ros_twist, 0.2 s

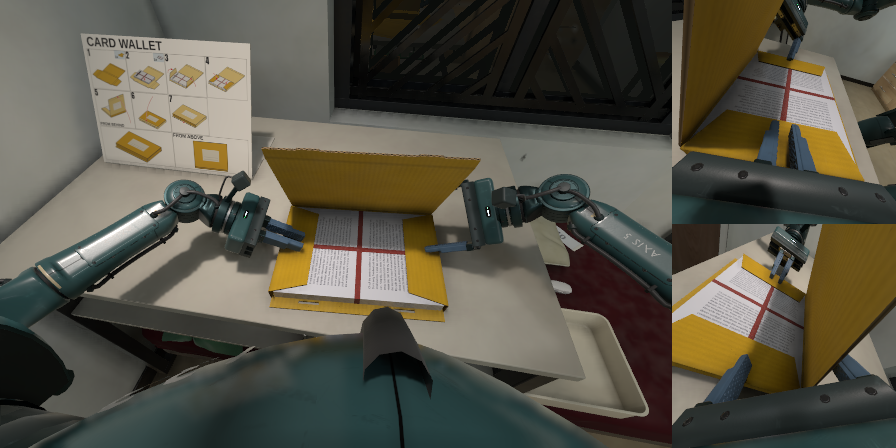R 491 -107 71, 8 87 -49, 71 29 64, 95. L 431 137 40, 6 -90 -44, -100 -6 -1, 15. Base. Head 9 49. Camera 104 11 487, 65 10 -76, 15 -99 0

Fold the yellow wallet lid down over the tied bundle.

right_twist: {linear: {x: -0.032, y: -0.010, z: 0.002}, angular: {x: -0.01, y: -0.26, z: 0.12}}
right_gripper: {position: 0.085}
left_twist: {linear: {x: 0.002, y: 0.011, z: -0.006}, angular: {x: 0.00, y: 0.00, z: 0.00}}
left_gripper: {position: 0.015}
cmd_vel: {linear: {x: 0.000, y: 0.000}, angular: {z: 0.00}}
head: {pan: 0.00, tilt: 0.00}
